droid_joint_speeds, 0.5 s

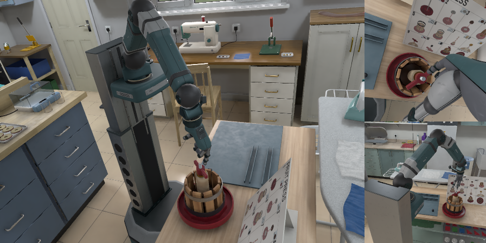R joints 26 43 91 43 -12, 530 -218 1074, -54 12 -83, 81 -20 -55, 72, tips 15 -12 123, 15 106 124, 7 43 74. Torso joints 821. Base. Camera 1038 -835 1699, -57 64 -53, 79 59 -14

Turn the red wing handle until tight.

[-0.02, 0.13, -0.26, 0.22, -0.10, 0.25, 0.000, 0.000, 0.000, 0.000, 0.000, 0.000, 0.000, 0.000, 0.000, 0.000, 0.000, 0.000, 0.000]
